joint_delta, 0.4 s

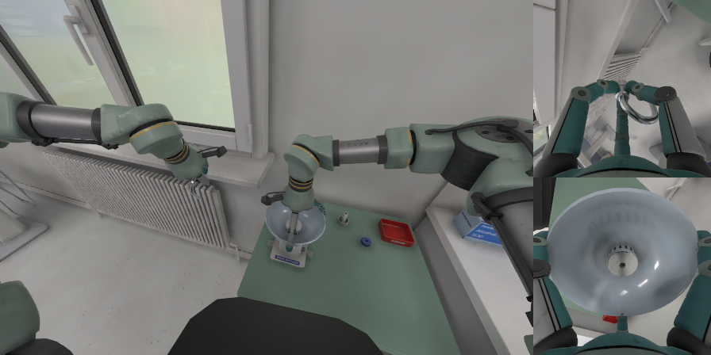R joints 105 12 -108 98 -103 88 -119, 465 -1 162, 0 0 -100, 100 -7 0, 142, tips 0 -93 138, 83 48 137, -83 48 136. L joints 133 56 -124 130 -127 85 -77, 487 288 280, 53 8 -85, -48 -79 -38, 14, tips 0 15 146, 13 -7 146, -13 -7 146. Torso joints 381. Base. Camera 111 18 608, 77 15 -62, 19 -98 0

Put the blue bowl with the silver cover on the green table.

R527586491573501504482500t500534510i453472512m548472512 L500499500500500500500486t498479488i483513489m522516484 B500500500
